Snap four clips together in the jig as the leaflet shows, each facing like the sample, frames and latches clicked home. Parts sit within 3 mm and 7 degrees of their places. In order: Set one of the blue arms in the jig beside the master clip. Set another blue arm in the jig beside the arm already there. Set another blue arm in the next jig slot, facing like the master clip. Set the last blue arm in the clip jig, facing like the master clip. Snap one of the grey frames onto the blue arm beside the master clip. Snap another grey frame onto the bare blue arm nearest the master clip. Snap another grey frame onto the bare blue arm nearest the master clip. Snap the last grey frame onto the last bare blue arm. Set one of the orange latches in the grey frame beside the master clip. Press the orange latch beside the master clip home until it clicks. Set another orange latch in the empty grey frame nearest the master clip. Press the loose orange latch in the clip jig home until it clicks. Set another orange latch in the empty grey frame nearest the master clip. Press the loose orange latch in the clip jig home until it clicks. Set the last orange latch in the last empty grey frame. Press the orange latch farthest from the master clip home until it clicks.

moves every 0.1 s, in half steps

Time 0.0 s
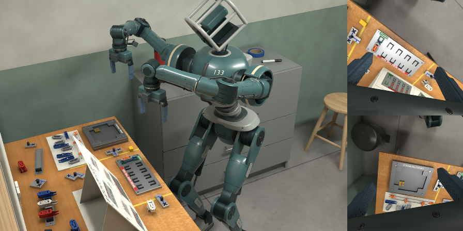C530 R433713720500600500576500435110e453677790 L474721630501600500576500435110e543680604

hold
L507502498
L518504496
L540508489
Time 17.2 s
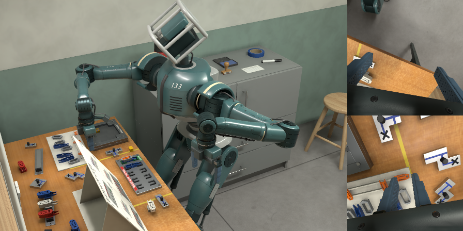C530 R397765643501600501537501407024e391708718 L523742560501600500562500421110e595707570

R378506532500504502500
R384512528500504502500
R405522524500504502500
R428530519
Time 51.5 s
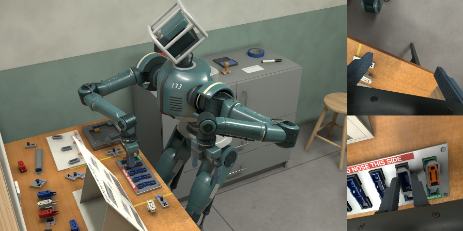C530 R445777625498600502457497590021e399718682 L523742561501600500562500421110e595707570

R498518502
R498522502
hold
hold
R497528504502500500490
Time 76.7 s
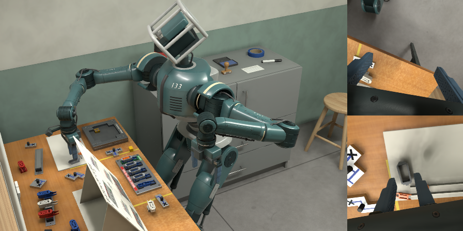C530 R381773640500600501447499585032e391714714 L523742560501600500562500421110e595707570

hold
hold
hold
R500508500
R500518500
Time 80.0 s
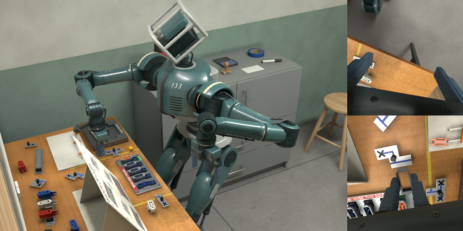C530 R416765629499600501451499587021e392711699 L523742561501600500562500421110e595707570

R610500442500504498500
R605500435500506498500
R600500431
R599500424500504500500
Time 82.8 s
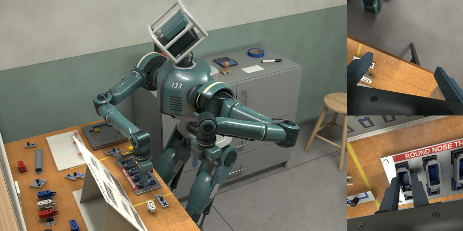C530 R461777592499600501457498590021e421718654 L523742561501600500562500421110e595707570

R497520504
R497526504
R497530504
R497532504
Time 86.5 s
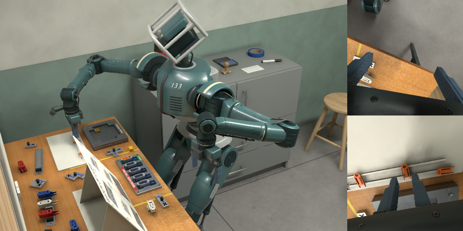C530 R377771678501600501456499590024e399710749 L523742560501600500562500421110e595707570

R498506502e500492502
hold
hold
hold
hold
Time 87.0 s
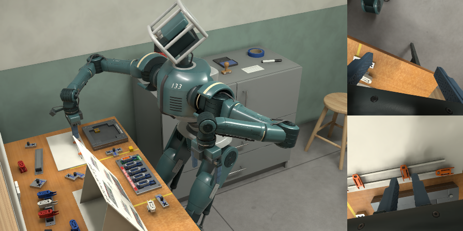C530 R377771678500600501457499590024e399709749 L523742560501600500562500421110e595707570

R500506500
R502512500
R502522500500500502500
R502528500
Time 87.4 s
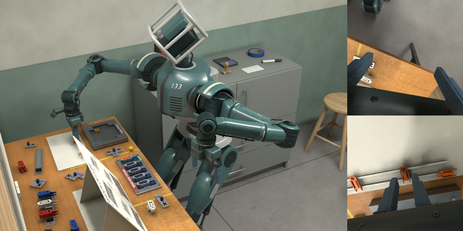C530 R377775678500600501457499590024e399710749 L523742560501600500562500421110e595707570

R500526500
R500520502
R500514500
R500510500498500500500
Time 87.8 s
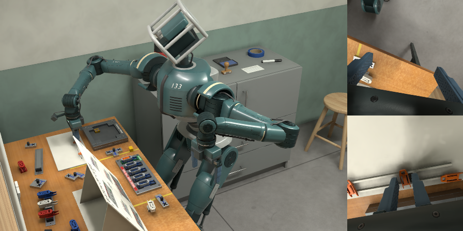C530 R377779678499600501457499590024e399711748 L523742560501600500562500421110e595707570

R500506500
hold
hold
R500500500500500500488
hold
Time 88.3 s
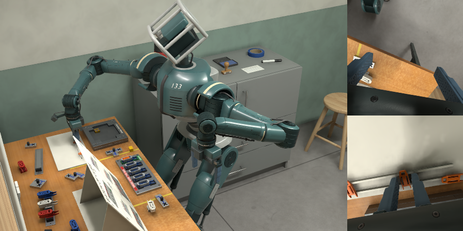C530 R377779678500600500457500590019e399712749 L523742560501600500562500421110e595707570

hold
hold
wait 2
R500488500
R502474498
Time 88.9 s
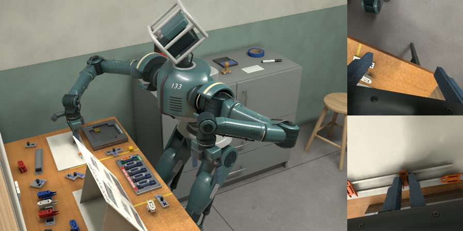C530 R377778678500600500457500590014e399711749 L523742560501600500562500421110e595707570

R509460493
R518454487
R532456475
R550464463
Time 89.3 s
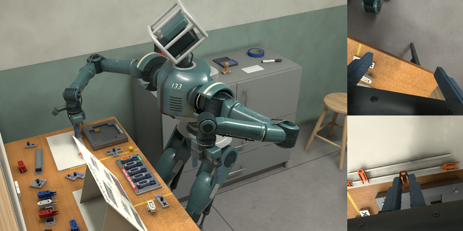C530 R381769675500600500457500590014e399709748 L523742561501600500562500421110e595707570

R569474448
R583484438
R594492430
R599496424e477502415
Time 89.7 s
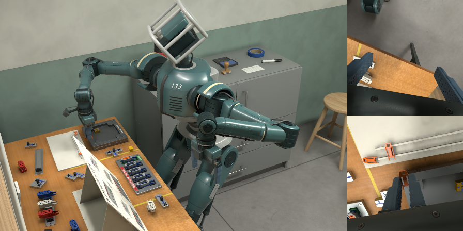C530 R398765662499600500457499590014e394710737 L523742560501600500562500421110e595707570

R601498423e479500402 Le502498502
R601500425e486504393
R601502425e493506388
R601500423e505508379
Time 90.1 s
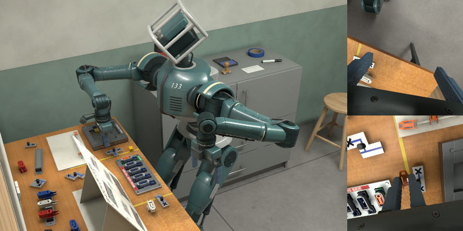C530 R419765645499600500456499590014e391710714 L523742560501600500562500421110e595707570

R601504425e515510379
R596508428
R583514438
R567518450
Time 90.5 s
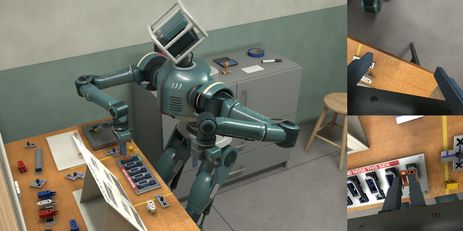C530 R440767629498600501457499590014e395713689 L523742560501600500562500421110e595707570

R539520470
R518520487
R507514495
R502508498
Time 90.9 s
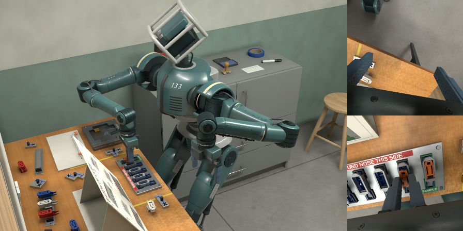C530 R445771625499600500457499590014e398715682 L523742561501600500562500421110e595707570

R498502500
hold
hold
hold
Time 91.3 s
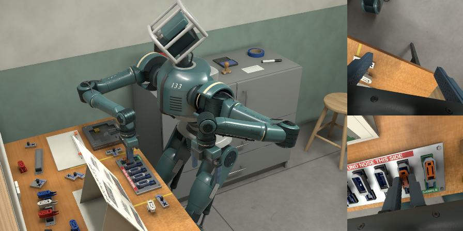C530 R445771624499600500457499590014e398716683 L523742560501600500562500421110e595707570

R500504500
R500508500502502500500
R500512500
R500512500
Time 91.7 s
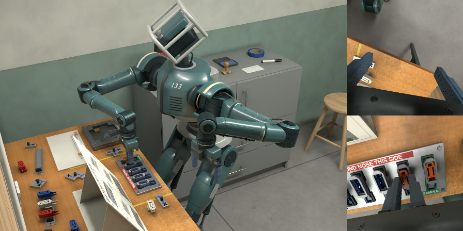C530 R445773624498600501457498590014e398716682 L523742560501600500562500421110e595707570

R500510500
R500510500
R500510500
R500508500
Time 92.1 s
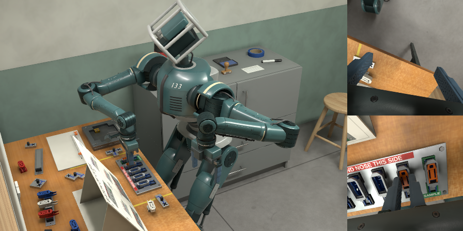C530 R445775624498600501457498590014e399718682 L523742560501600500562500421110e595707570

hold
hold
hold
R500500500500500500506
hold
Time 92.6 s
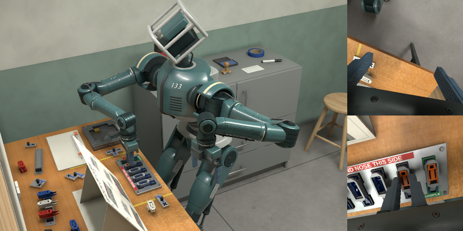C530 R445775624498600501457499590020e399718682 L523742560501600500562500421110e595707570

hold
hold
R500498500
R500494500
R500492500
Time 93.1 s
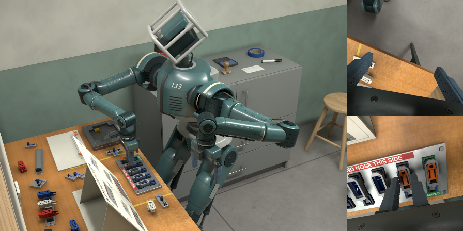C530 R445774624498600501457499590020e399717682 L523742560501600500562500421110e595707570

R500496500500498500500
R500498500
hold
R500500500500500500487
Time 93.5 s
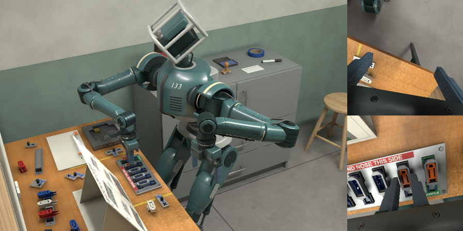C530 R445774624499600501457499590020e399717682 L523742560501600500562500421110e595707570

hold
hold
hold
hold
R500504500
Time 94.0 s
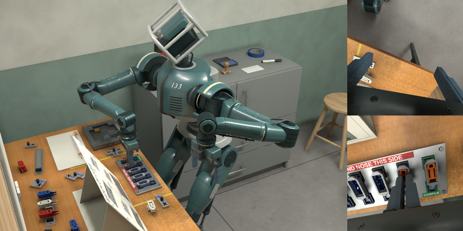C530 R445774624499600501457499590004e399717682 L523742560501600500562500421110e595707570

R498510500
R498512500
R500512500
R500518502
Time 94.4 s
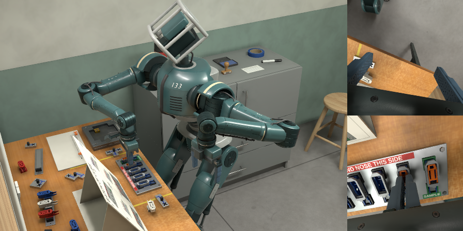C530 R445775624498600501456499590004e399718682 L523742561501600500562500421110e595707570

R498524502
R497530504
R497534504
hold
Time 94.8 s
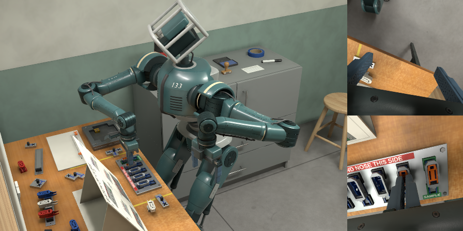C530 R445775624498600500456499590004e399718683 L523742561501600500562500421110e595707570

hold
R500516502
R500502502
R502490500
R500476502
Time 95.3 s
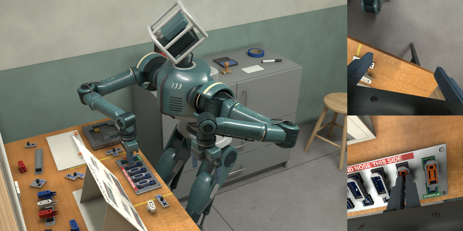C530 R445775625499600501457498590004e399718682 L523742560501600500562500421110e595707570

R490466511
R476466523500498500519
R460472538500488500500
R443478554500476500500
